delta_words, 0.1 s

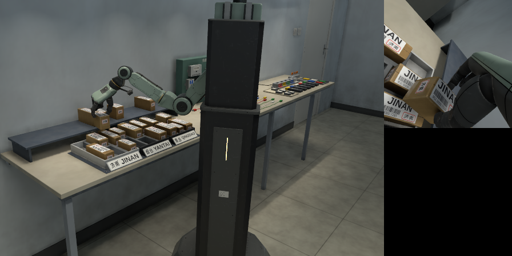R -472 558 1746, -21 93 30, -81 1 -58, 34, tips 19 20 149, 19 92 150, 8 54 75, -14 52 67. Base. Camera 666, 1 34 94, 100 -3 0

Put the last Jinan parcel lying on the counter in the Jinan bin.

R left 33 up 2 near 41 tipnear 1 ccw 6 close 16t500510499i501490499m500499500r500499500
